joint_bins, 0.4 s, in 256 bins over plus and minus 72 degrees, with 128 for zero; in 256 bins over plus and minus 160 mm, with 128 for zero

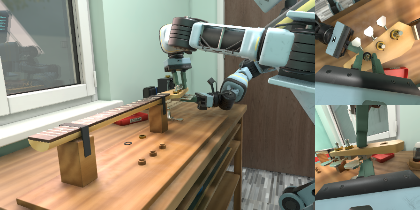R joints 111 30 -114 113 -50 -53 -56, 551 32 98, 71 70 10, 70 -72 1, 0. L joints 136 5 -98 63 111 -103 26, 552 39 153, -23 14 -96, 53 85 0, 25. Torso joints 307. Base. Camera 8 975 286, 57 -80 -19, -82 -58 -5

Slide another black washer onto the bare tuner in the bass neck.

128 128 128 128 128 128 128 0 128 128 128 128 128 128 128 83 128 128 128 128
